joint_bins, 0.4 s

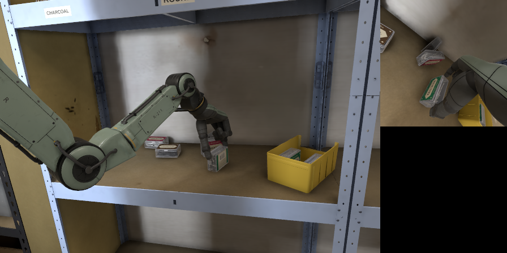R joints 31 25 92 -6 -78 -16, 632 -350 68, -9 -24 -97, 94 -35 0, 65, tips 20 -2 149, 19 112 150, 8 53 89, -13 48 80. Torso joints 543. Camera -187 -482 397, 92 25 -29, 24 -97 -6

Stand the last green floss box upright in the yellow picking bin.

128 127 125 128 132 128 119 128 132 128 128 122 128 128 128 128 128 128 128 128
